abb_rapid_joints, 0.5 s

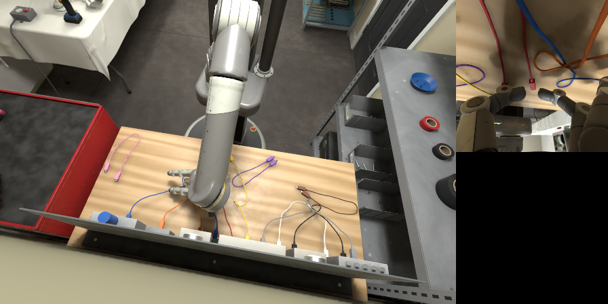R joints -26 32 -16 98 -27 93 50, 496 79 883, -40 -22 -89, 41 -91 4, 20, tips 0 -23 158, 30 125 157, 0 21 160, -30 125 157. Torso joints 644. Base. Camera 760 216 1666, -45 -11 -89, -30 95 3
MoveAbsJ [-26.5,31.6,-16.0,97.8,-27.3,92.8,49.5], vmax, fine, tool0;
g_MoveTo 20.4;
Set_thumb [0.0,-23.0,157.9];
Set_index [30.3,124.6,157.0];
Set_middle [0.0,20.7,159.6];
Set_ring [-30.3,124.8,156.8];
Set_torso [644.4];
Set_base [0.0,0.0,0.0];

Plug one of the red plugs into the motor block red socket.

MoveAbsJ [-26.1,35.2,-16.6,97.1,-25.8,92.8,52.7], vmax, fine, tool0;
Set_thumb [0.0,-22.9,157.9];
Set_index [30.3,124.8,157.4];
Set_middle [0.0,21.5,159.2];
Set_ring [-30.3,125.3,156.5];
Set_base [0.2,0.0,0.0];
